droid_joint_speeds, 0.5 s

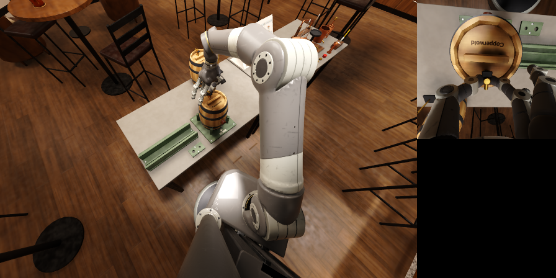R joints -33 44 17 75 -31 74 -128, 523 462 287, -3 3 -100, -92 38 4, 7, tips 0 -16 173, 30 94 177, 0 15 177, -30 94 176. Torso joints 830. Base. Camera -9 183 917, 37 20 -91, 47 -88 0

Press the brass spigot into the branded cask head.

[0.00, 0.00, 0.00, 0.00, 0.00, 0.00, 0.00, 1.00, 0.000, -0.049, 0.028, 0.000, 0.000, 0.000, 0.000, 0.072, 0.057, 0.000, 0.000, 0.000, 0.000, 0.000, 0.000, 0.000]
